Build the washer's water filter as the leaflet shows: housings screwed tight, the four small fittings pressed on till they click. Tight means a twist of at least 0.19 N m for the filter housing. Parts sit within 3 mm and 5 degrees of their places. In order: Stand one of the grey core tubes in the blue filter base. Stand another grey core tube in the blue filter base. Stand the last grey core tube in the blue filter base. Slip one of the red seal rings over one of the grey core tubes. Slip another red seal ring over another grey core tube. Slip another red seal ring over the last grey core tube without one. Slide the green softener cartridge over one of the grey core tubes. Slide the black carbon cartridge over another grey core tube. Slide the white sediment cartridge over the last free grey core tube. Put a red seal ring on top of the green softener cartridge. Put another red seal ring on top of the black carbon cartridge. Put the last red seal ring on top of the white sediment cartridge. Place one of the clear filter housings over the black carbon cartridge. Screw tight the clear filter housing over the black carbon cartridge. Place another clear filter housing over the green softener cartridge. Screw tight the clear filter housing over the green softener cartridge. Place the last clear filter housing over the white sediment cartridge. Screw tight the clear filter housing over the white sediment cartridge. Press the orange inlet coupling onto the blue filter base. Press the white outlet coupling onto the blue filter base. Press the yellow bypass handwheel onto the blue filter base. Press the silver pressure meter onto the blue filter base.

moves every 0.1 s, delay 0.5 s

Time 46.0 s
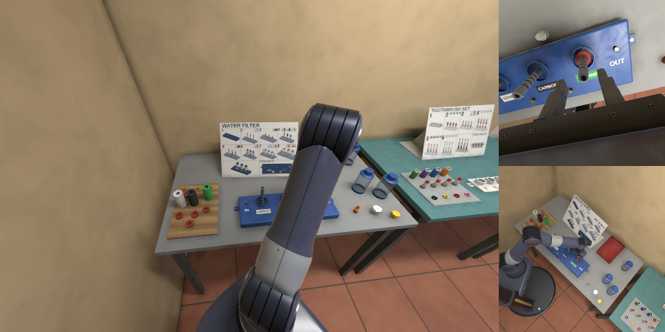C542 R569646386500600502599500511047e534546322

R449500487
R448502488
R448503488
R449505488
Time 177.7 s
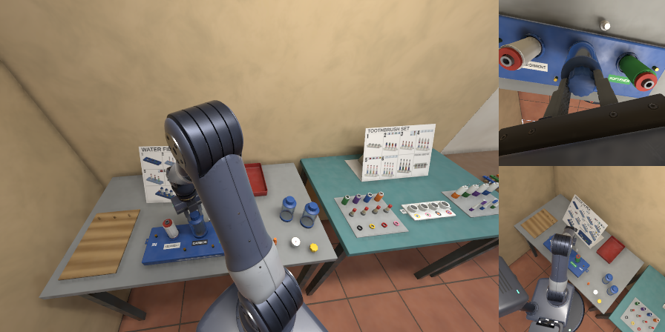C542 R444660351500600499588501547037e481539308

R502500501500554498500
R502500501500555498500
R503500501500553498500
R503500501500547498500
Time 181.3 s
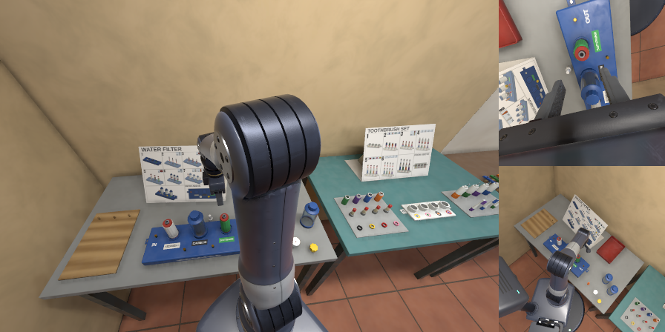C542 R474634355499600500519500402055e502530290

R554506507500481499500
R554507508500481499500
R553509508500481499500
R552511507501481499500
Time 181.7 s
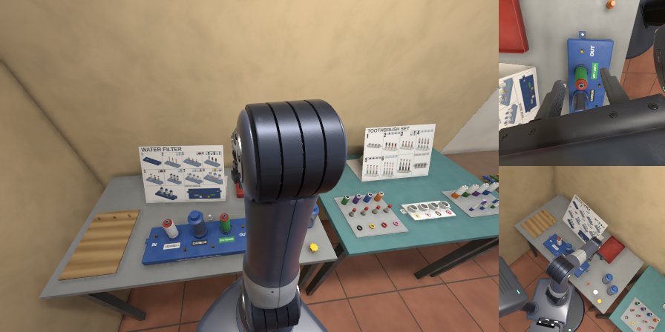C542 R498633358499600500546500411055e507529287

R552513507501481500500
R553515507500481500500
R552517508500482499500
R550520507500482499500
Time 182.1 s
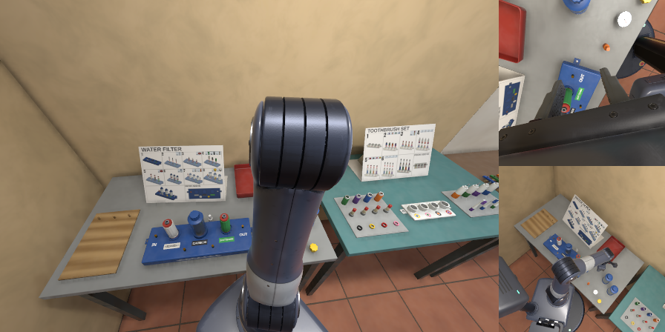C542 R521635361499600500570500429055e511530291

R549523507500481499500
R545527506500481499500
R539530505500482499500
R527528504501486499500
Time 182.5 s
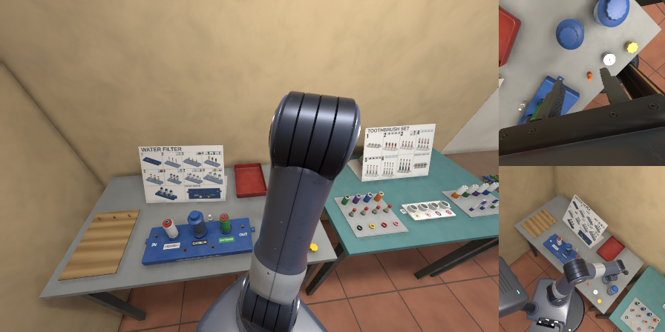C542 R544641364499600500587501452055e518532299

R514524502501490499500
R505515500500495499500
hold
hold
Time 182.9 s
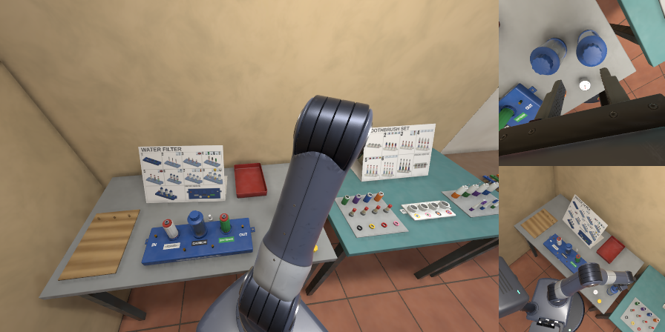C542 R564651366499600500598501478055e529537310

hold
hold
hold
R499500500
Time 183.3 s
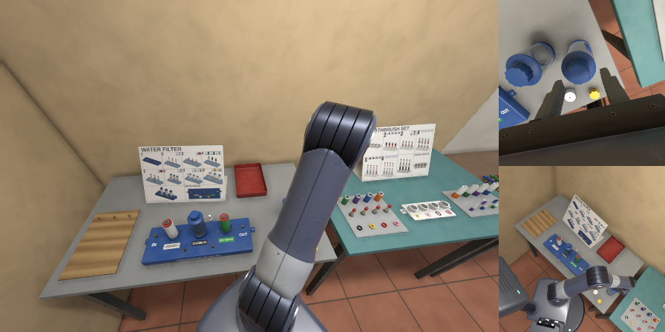C542 R570660367500600500600500490055e536543316

hold
R499500500
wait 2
R498504500
R496509500
R496512500
R497513500
R499514500
R500513499
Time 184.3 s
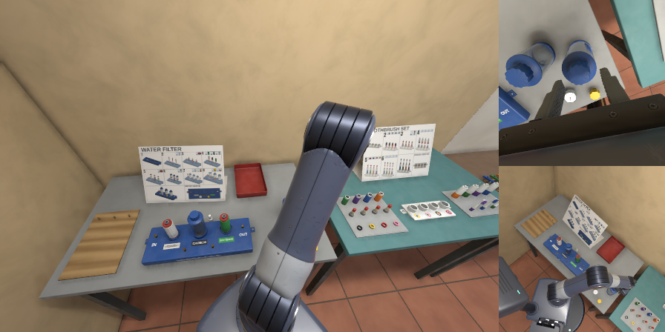C542 R570660367500600500600500490055e536543316

R500508499
hold
hold
R499499500501500500460
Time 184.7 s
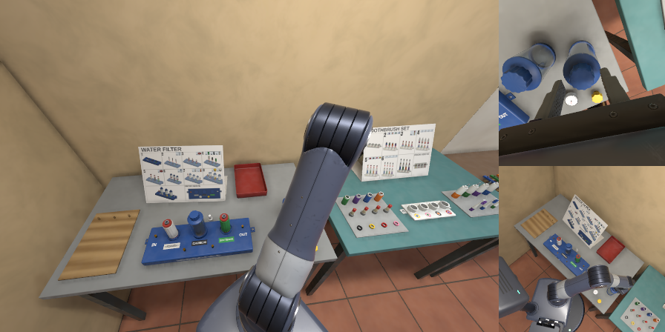C542 R568665367500600500600500490055e537544319

R499499500501500500460
R500499500500500500460
R500500499500500500460
hold
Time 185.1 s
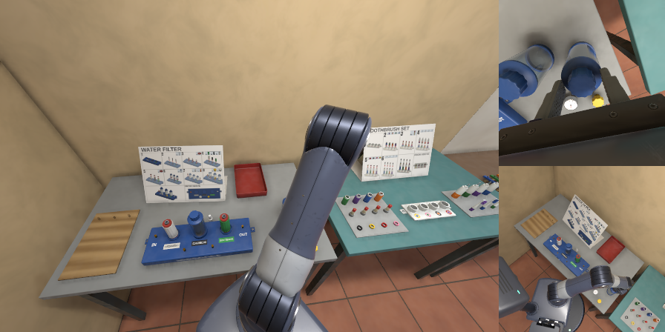C542 R568669367500600500600500490055e538546321

hold
R500500500
hold
hold
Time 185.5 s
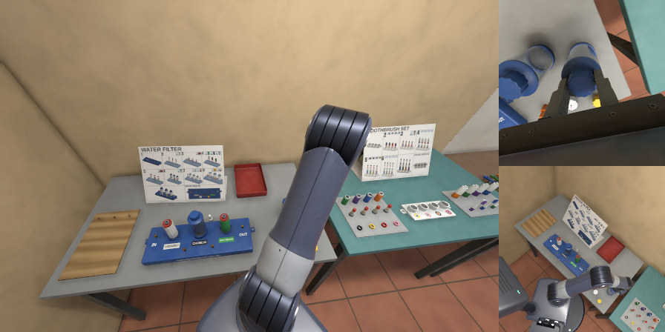C542 R568669367500600500600500490037e538546321

R500489500
R499479498500499499500
R498473491500495500500
R495471483500491500500
R486468477500487500500
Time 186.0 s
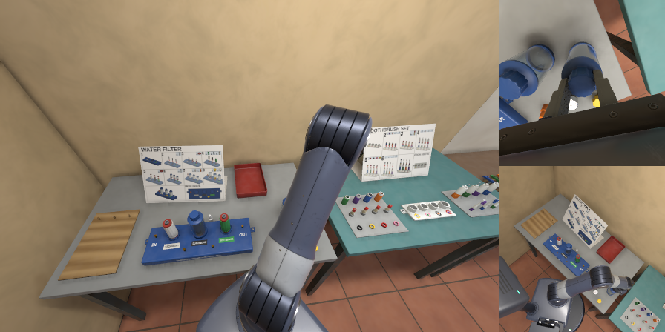C542 R568669367500600501600500490036e538546321

R475467475500484500500
R465470478500482500500
R459473483499482500500
R454476488499482501500
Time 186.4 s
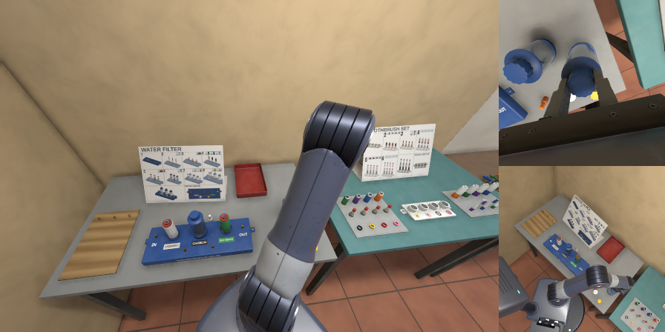C542 R568660365500600501600500495036e535542316

R453479491500482501500
R451482494500482500500
R450483496500482500500
R449485497499482501500
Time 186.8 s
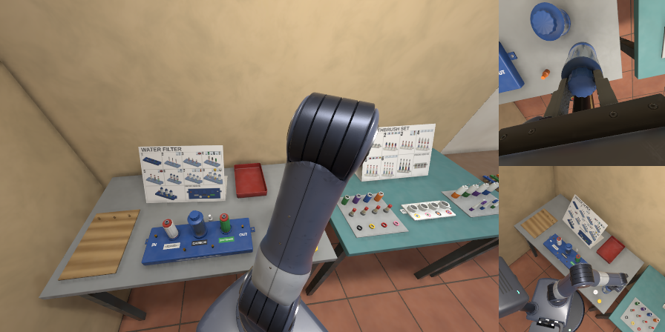C542 R556646355501600501598499520036e524533301

R448486498499482501500
R448488500500482501500
R449489501500482501500
R448490502500482501500
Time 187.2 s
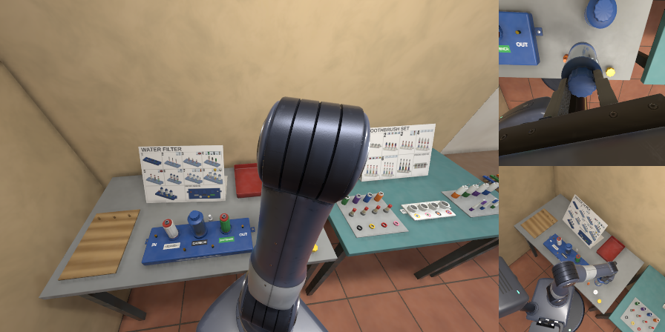C542 R535637352501600501589499546036e513529288

R448491504500482501500
R447492504500482501500
R447494505500482501500
R449496505500483501500
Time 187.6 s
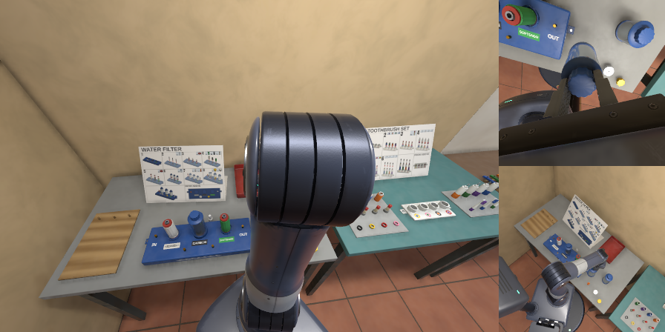C542 R512631351501600500573499568036e509528280

R454499506499484501500
R465503505500487501500
R477506504500492500500
R489504502500496500500
